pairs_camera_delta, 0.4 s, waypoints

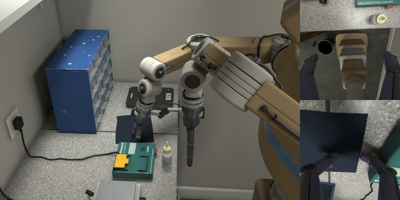R -61 146 1289, -26 81 52, 7 55 -83, 41, tips 0 -30 146, 0 28 146. L 118 134 975, 2 84 54, 8 -54 84, 126, tips 0 75 146, 0 -74 147. Camera 836, -2 -84 -54

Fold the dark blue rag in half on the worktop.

R: position x=+1 y=+4 z=+4 rotation rx=+0.3 ry=+0.1 rz=-0.2 grip=-36 thumb thumb_x=+0 thumb_y=+21 thumb_z=-7 index index_x=+0 index_y=-26 index_z=-9 | L: position x=-1 y=+0 z=+0
